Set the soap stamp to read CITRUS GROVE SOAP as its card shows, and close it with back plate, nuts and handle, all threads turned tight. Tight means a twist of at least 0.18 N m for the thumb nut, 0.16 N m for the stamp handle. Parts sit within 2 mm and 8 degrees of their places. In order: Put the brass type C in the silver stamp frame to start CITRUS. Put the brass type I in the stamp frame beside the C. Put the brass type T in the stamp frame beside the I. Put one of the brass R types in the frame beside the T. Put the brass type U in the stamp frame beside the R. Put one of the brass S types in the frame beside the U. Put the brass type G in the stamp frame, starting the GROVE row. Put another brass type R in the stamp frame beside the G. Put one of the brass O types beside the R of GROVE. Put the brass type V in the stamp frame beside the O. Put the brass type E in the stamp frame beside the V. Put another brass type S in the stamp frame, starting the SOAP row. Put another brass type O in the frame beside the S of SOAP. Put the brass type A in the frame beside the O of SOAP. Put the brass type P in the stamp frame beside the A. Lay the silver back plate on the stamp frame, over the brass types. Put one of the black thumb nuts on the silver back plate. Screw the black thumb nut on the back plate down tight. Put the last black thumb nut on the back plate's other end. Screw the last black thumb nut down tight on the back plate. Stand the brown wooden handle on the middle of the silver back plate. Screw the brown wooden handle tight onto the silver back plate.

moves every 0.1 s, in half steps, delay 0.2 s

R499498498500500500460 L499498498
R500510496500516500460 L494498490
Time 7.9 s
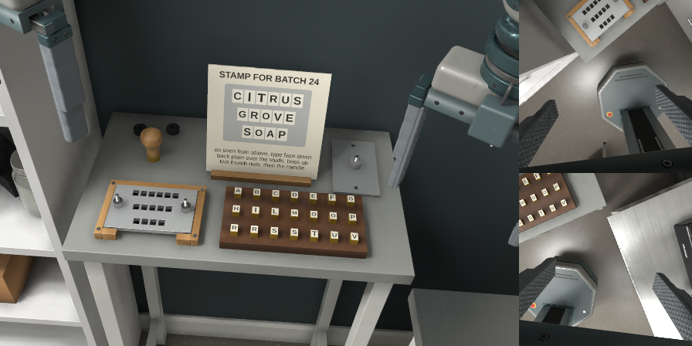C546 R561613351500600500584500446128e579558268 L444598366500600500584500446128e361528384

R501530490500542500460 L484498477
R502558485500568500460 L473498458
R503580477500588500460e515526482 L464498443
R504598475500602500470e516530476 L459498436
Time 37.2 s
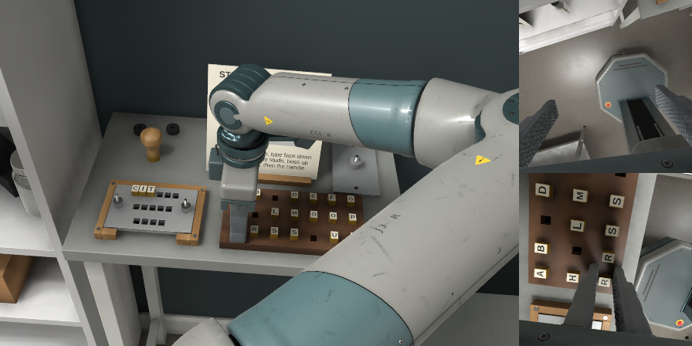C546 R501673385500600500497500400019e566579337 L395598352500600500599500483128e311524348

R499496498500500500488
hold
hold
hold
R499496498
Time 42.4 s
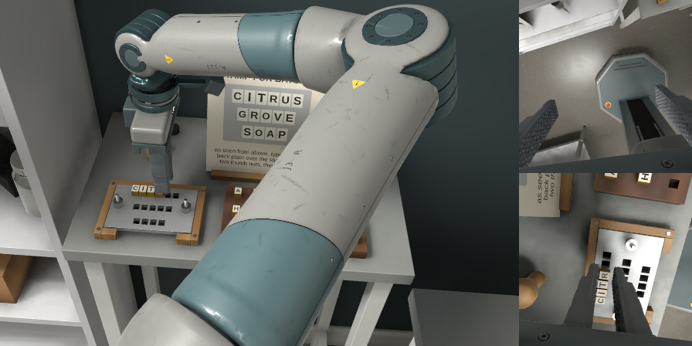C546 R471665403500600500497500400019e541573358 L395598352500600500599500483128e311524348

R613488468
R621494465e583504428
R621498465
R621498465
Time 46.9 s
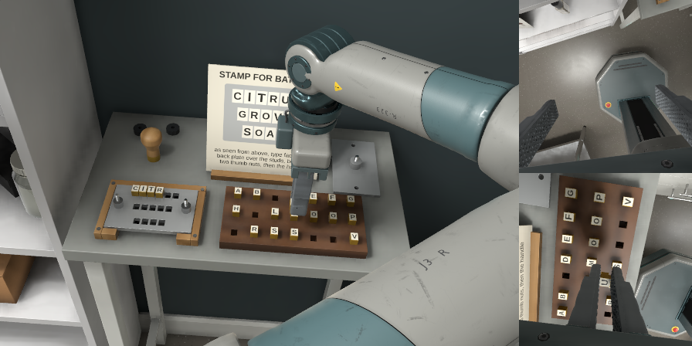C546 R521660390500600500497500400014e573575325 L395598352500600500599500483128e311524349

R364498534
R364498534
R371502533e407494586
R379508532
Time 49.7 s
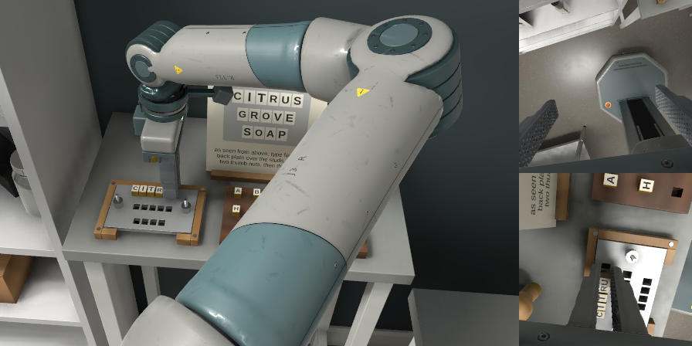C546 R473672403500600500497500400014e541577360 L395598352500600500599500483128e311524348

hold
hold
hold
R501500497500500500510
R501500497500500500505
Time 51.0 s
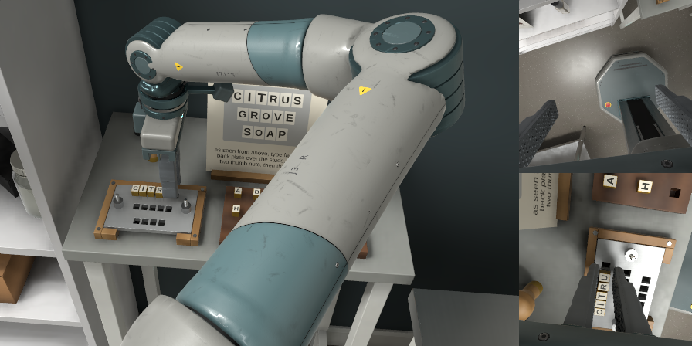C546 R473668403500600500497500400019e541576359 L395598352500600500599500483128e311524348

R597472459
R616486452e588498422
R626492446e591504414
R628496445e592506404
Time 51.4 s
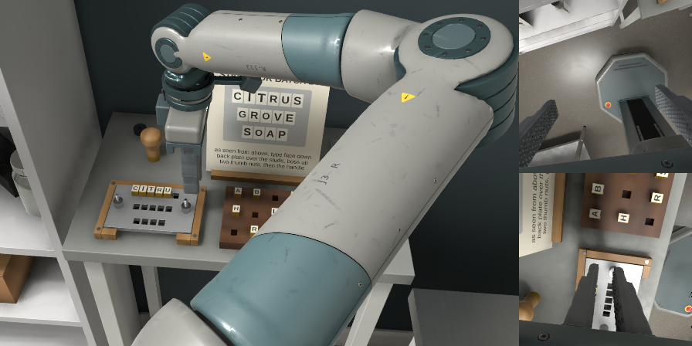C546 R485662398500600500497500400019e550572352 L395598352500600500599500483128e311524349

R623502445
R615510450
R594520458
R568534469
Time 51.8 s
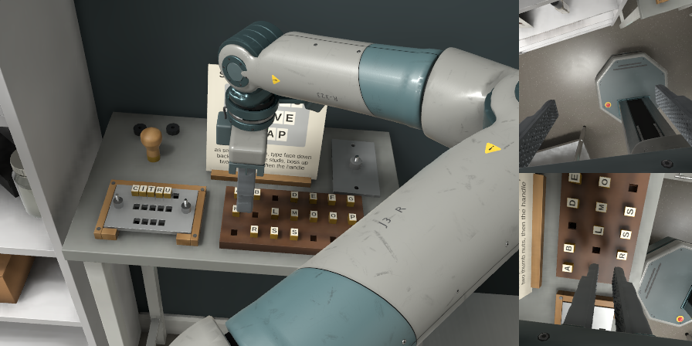C546 R506662390499600500497500400019e566573336 L395598352500600500599500483128e311524348

R540540481
R518542492
R505538497
R501532497e496510509
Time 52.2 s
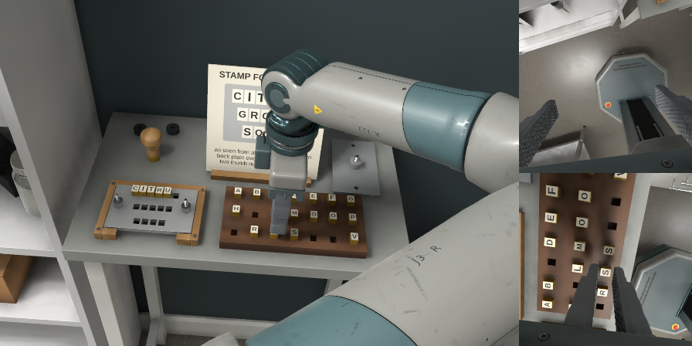C546 R517667385499600500497500400019e574578325 L395598352500600500599500483128e311524348

R499522498
R499512498
hold
hold
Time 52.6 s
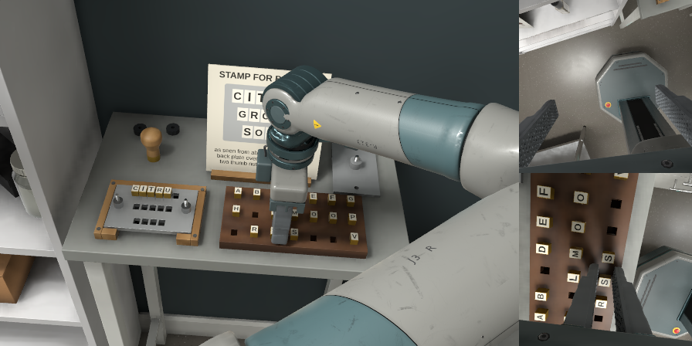C546 R518673385500600500497500400019e574580326 L395598352500600500599500483128e311524348

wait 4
R496496498
hold
hold
hold
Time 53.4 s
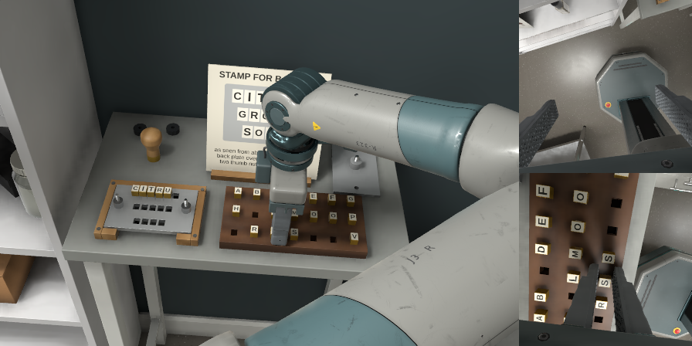C546 R518673385500600500497500400019e574580326 L395598352500600500599500483128e311524348

R499498498500500500488
hold
hold
hold
R499496498
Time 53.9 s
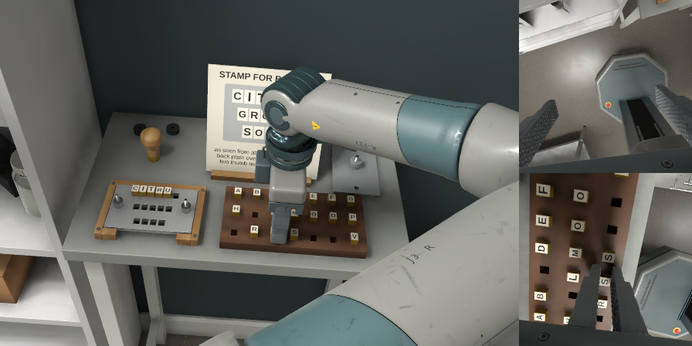C546 R517673385500600500497500400014e574580326 L395598352500600500599500483128e311524348

R499478498
R497458499
R489444502
R478442506
R452450517
R425458531e451468562
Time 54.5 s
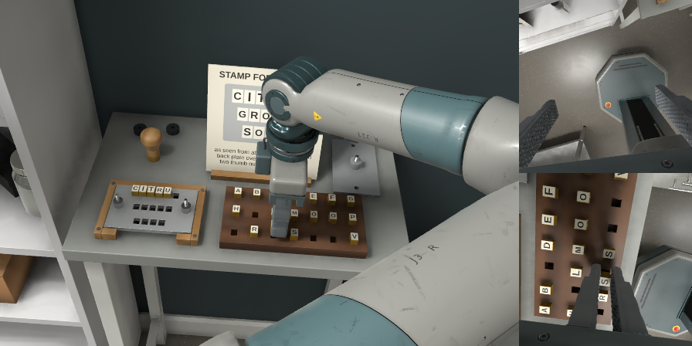C546 R517668385499600500497500400014e574578325 L395598352500600500599500483128e311524348

R402474542e432472585
R387486549e419478595
R379494551
R379498551
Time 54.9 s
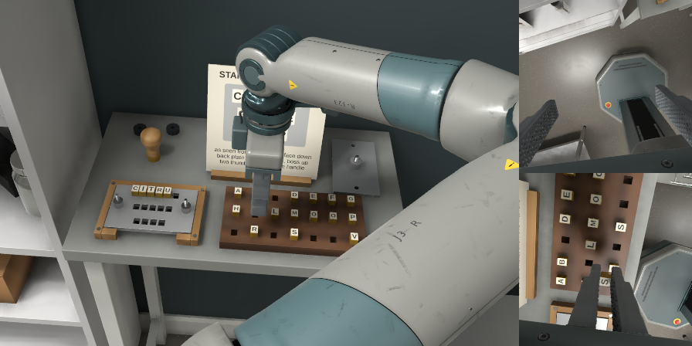C546 R507661390500600500497500400014e567573333 L395598352500600500599500483128e311524348

R386504547
R398512540
R422524530
R447534520e452516540
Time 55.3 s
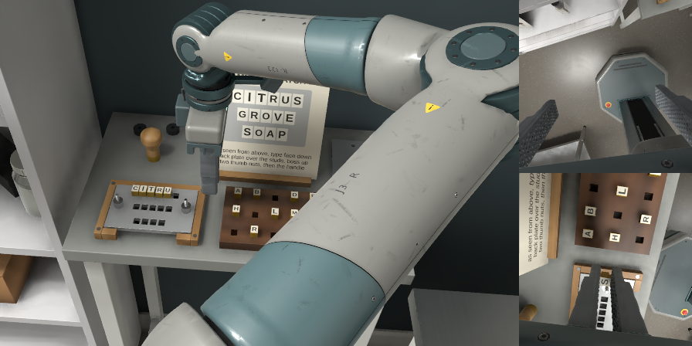C546 R485661399500600499497499400014e549572352 L395598352500600500599500483128e311524348

R472538512
R489536504
R497524499
hold
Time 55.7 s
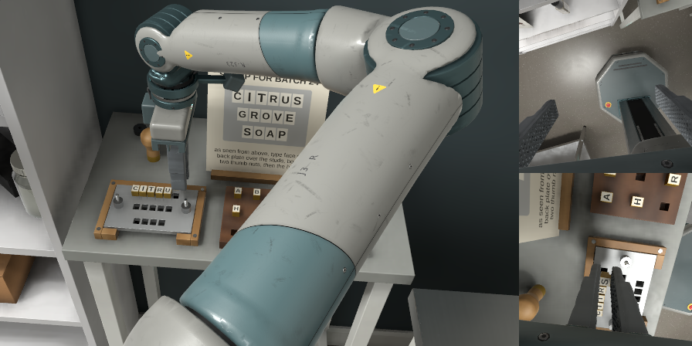C546 R476666403500600499497499400014e543574357 L395598352500600500599500483128e311524348

hold
hold
hold
hold
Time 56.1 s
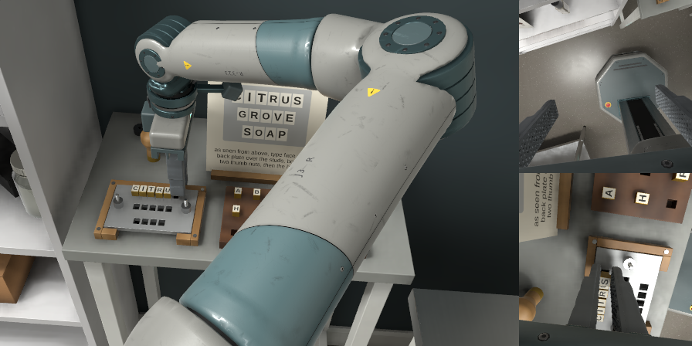C546 R476669403500600500497500400014e543575358 L395598352500600500599500483128e311524348

hold
hold
R502498496
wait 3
R500502500
R498506501
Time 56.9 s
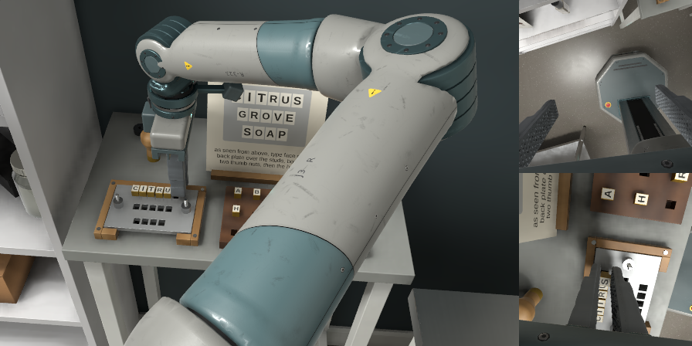C546 R476669403500600500497500400014e543575358 L395598352500600500599500483128e311524348

R497512499
R499514498
R501516497
R501516497
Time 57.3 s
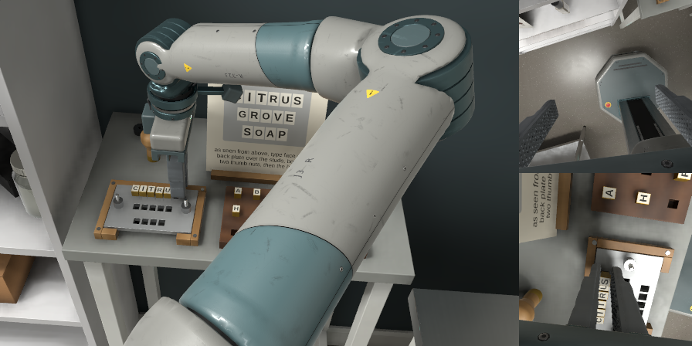C546 R476671403500600500497500400014e543576358 L395598352500600500599500483128e311524348

R501512497
hold
hold
hold
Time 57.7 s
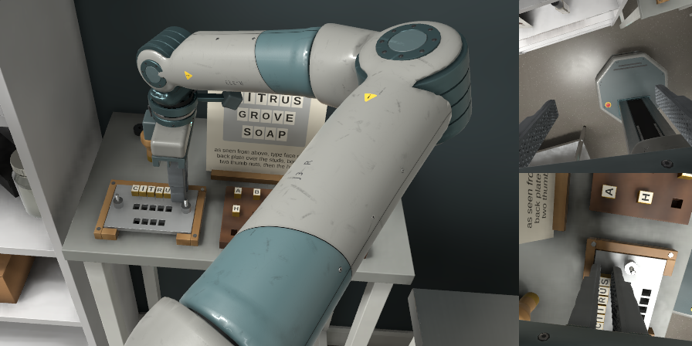C546 R476673403500600500497500400014e543578358 L395598352500600500599500483128e311524348

R499498498500500500510
R499498498500500500505
R501496497
R501478497
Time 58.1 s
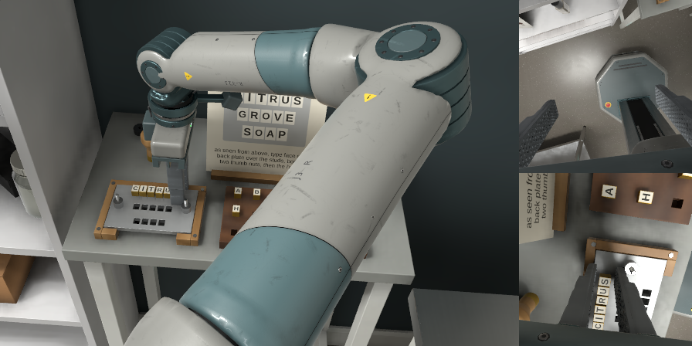C546 R476673403500600500497500400024e543578358 L395598352500600500599500483128e311524348

R503456498
R511444498
R522444498
R550456498
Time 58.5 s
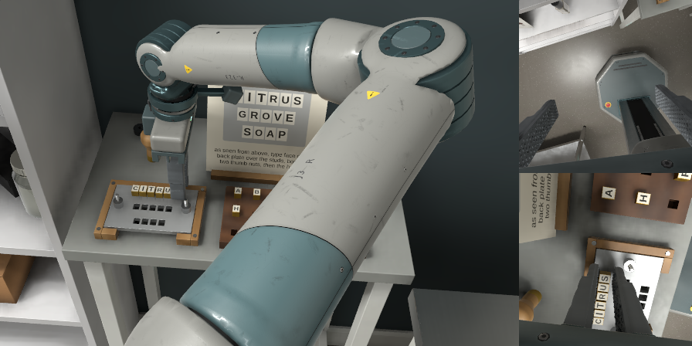C546 R476668403500600500497500400019e544575357 L395598352500600500599500483128e311524348

R579466500e548486460
R604480499
R617488498
R622494497
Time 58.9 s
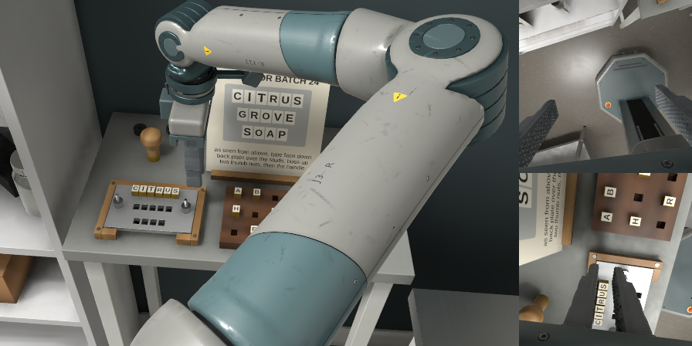C546 R485662404500600500497500400019e548573353 L395598352500600500599500483128e311524348

R625496498
R625498498e556510441
R625498498
R623498499
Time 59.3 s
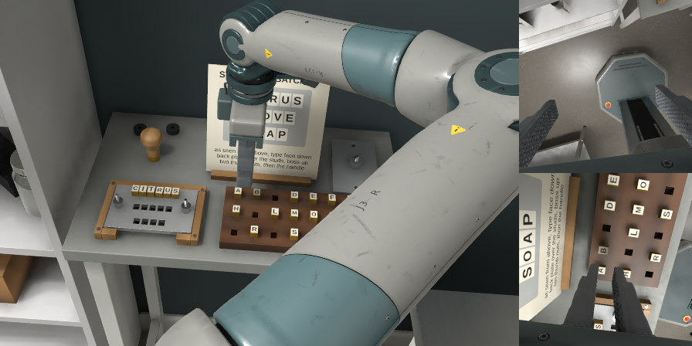C546 R506661404499600500497500400019e560574343 L395598352500600500599500483128e311524349

R623498499
R623500499
R622502497e533516457
R615508497e527514463
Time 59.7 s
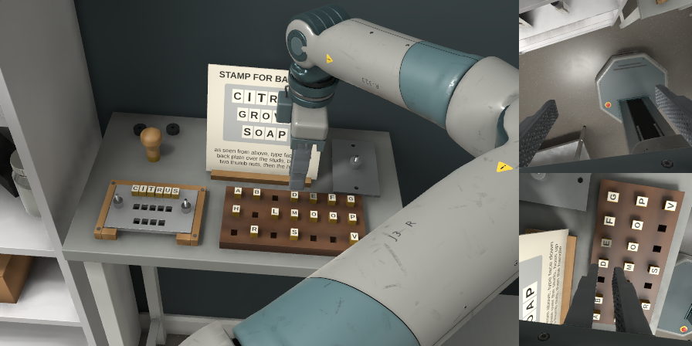C546 R527661404499600500497500400019e569576333 L395598352500600500599500483128e311524348

R601514498e520514472
R576526499
R550534498501500497500
R525540499
